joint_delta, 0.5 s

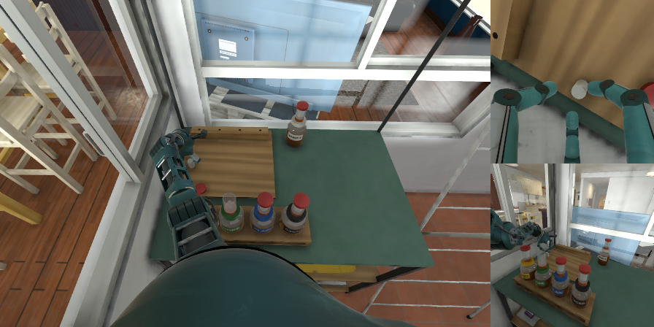R joints -19 39 49 -41 -43 -128, 683 133 78, 28 -6 -96, -93 22 -29, 48, tips 0 -32 152, 28 16 153, -28 16 153. Torso joints 716. Base. Head -8 55. Camera 101 -10 820, 57 -8 -82, -14 -99 0

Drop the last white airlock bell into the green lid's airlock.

R505542360417574606490t500505499i495497498m505497498 B500500500 E501500
